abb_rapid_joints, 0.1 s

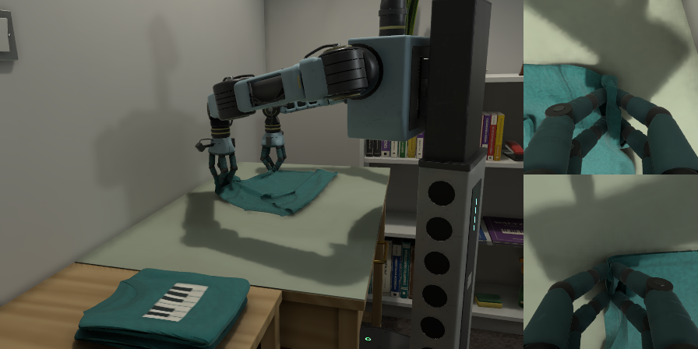R joints 72 34 -83 59 -101 79 14, 585 -263 26, 0 0 -100, -98 -21 0, 0, tips 18 -7 132, 19 7 133, -19 8 132, -19 -8 133. L joints 78 11 -90 57 -98 82 33, 565 56 58, -1 0 -100, 97 -25 -1, 0, tips 19 6 132, 19 -9 133, -19 -7 133, -19 10 133. Torso joints 616. Base. Camera -332 1096 413, 56 -79 -25, -82 -58 -3
T_ROB_R: MoveAbsJ [71.7,33.9,-83.4,59.3,-101.4,79.0,13.5], vmax, fine, tool0;
T_ROB_R: g_MoveTo 0.0;
T_ROB_R: Set_thumb [18.4,-7.1,132.0];
T_ROB_R: Set_index [18.6,6.9,132.7];
T_ROB_R: Set_middle [-18.6,8.1,132.4];
T_ROB_R: Set_ring [-18.6,-8.0,132.6];
T_ROB_L: MoveAbsJ [78.3,10.5,-90.4,57.1,-98.1,81.7,32.6], vmax, fine, tool0;
T_ROB_L: g_MoveTo 0.0;
T_ROB_L: Set_thumb [18.8,6.2,132.0];
T_ROB_L: Set_index [18.6,-9.2,132.6];
T_ROB_L: Set_middle [-18.6,-6.5,132.8];
T_ROB_L: Set_ring [-18.6,9.8,132.6];
Set_torso [616.1];
Set_base [0.0,0.0,0.0];

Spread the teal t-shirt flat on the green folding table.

T_ROB_R: MoveAbsJ [71.7,33.4,-83.4,58.5,-101.5,78.8,13.3], vmax, fine, tool0;
T_ROB_R: Set_thumb [18.4,22.9,111.9];
T_ROB_R: Set_index [18.6,-35.6,97.9];
T_ROB_R: Set_middle [-18.6,-32.6,99.7];
T_ROB_R: Set_ring [-18.6,32.8,99.6];
T_ROB_L: MoveAbsJ [78.2,10.1,-90.5,56.3,-98.3,81.3,31.6], vmax, fine, tool0;
T_ROB_L: g_MoveTo 0.4;
T_ROB_L: Set_thumb [18.6,-23.6,112.1];
T_ROB_L: Set_index [18.6,33.7,99.2];
T_ROB_L: Set_middle [-18.6,34.7,98.3];
T_ROB_L: Set_ring [-18.6,-32.5,98.9];
